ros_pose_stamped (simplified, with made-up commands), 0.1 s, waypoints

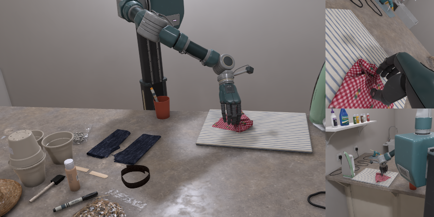R 661 -37 958, 6 -4 -100, 89 -45 7, 36, tips 15 21 124, 21 72 125, 4 72 125, -12 73 122, -28 75 110. Camera 1572 -815 1558, -81 42 -41, 49 86 -10
pose: {position: {x: 0.6606, y: -0.0368, z: 0.9575}, orientation: {x: 0.851, y: 0.524, z: 0.013, w: 0.032}}
gripper: {position: 0.0358}
thumb: {thumb_x: 0.0152, thumb_y: 0.0213, thumb_z: 0.1243}
index: {index_x: 0.0209, index_y: 0.0722, index_z: 0.1252}
middle: {middle_x: 0.0039, middle_y: 0.0722, middle_z: 0.1252}
ring: {ring_x: -0.0121, ring_y: 0.0727, ring_z: 0.1219}
little: {little_x: -0.0278, little_y: 0.0750, little_z: 0.1095}

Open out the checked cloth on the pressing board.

pose: {position: {x: 0.6623, y: -0.0346, z: 0.9485}, orientation: {x: 0.856, y: 0.516, z: 0.014, w: 0.029}}
thumb: {thumb_x: 0.0153, thumb_y: 0.0212, thumb_z: 0.1243}
index: {index_x: 0.0209, index_y: 0.0718, index_z: 0.1252}
middle: {middle_x: 0.0040, middle_y: 0.0722, middle_z: 0.1252}
ring: {ring_x: -0.0121, ring_y: 0.0727, ring_z: 0.1218}
little: {little_x: -0.0277, little_y: 0.0752, little_z: 0.1095}
